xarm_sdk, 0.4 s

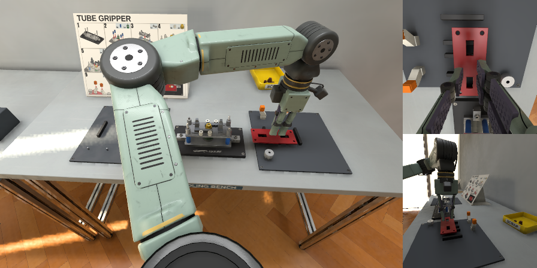R 644 -226 915, 0 0 -100, -100 4 0, 21. Base. Camera 235 1 1320, 68 1 -73, 1 -100 0
arm.set_servo_cartesian([644.1, -226.0, 915.4, -179.8, 0.1, -92.3])
arm.set_gripper_position(152)
base.move(0.0, 0.0, 0.0)

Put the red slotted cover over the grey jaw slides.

arm.set_servo_cartesian([644.8, -226.0, 908.9, -179.8, 0.0, -92.4])
arm.set_gripper_position(435)
